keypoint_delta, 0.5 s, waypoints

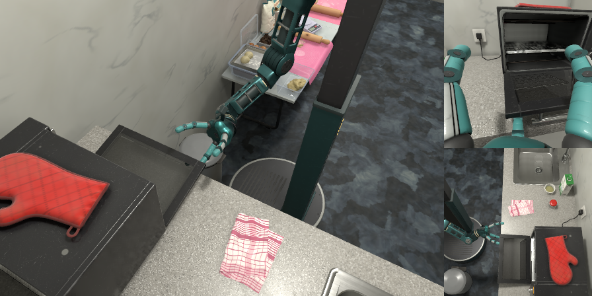R -59 835 687, -62 -8 -78, -70 50 51, 148, tips 0 -84 153, 73 42 153, -75 43 152. Camera 1872, 2 77 64, 100 -2 0

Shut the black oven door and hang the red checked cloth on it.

R479398465493532491507531508t500500500i500500500m503498502
